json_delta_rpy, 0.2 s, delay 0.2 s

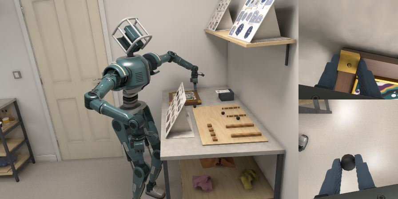R 439 -525 91, 0 0 -100, 59 -81 0, 23. L 173 758 50, 0 0 -100, 49 -87 0, 31. Base. Camera 1109 -1320 770, -56 76 -33, 82 56 -11

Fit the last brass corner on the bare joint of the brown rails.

{"right": {"grip": 0.13}, "left": {"grip": 0.38}}
